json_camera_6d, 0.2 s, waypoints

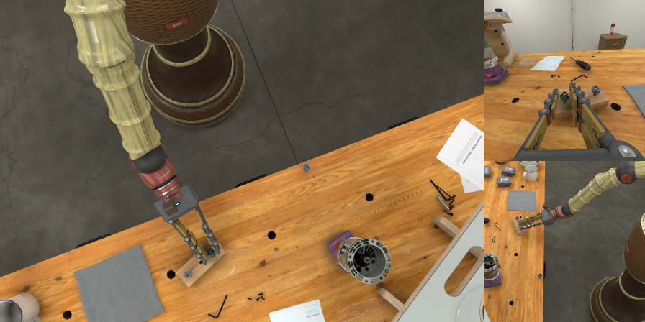R -83 222 858, 48 84 24, -86 50 -3, 23. Camera 940, 0 -13 -99
{"arm": {"position": [-0.083, 0.222, 0.858], "rotation": [0.144, 0.198, -0.970, -0.865, 0.501, -0.026], "gripper": 0.023}}

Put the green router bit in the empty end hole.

{"arm": {"position": [-0.084, 0.223, 0.859], "rotation": [0.144, 0.197, -0.970, -0.865, 0.501, -0.027], "gripper": 0.039}}
